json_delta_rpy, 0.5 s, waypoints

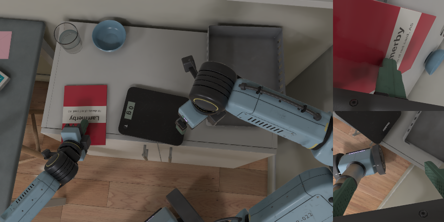R 279 -398 331, 0 0 -100, 0 -100 0, 110. L 534 -146 23, 51 -54 -67, 56 -38 74, 0. Camera 193 -225 1084, 19 -15 -97, -63 -78 0

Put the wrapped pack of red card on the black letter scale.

{"right": {"position": {"x": 0.3, "y": -0.2, "z": -0.1}}, "left": {"position": {"x": -7.6, "y": 4.9, "z": 0.4}, "rotation": {"roll": -0.6, "pitch": -0.2, "yaw": -0.7}, "grip": 0.01}}
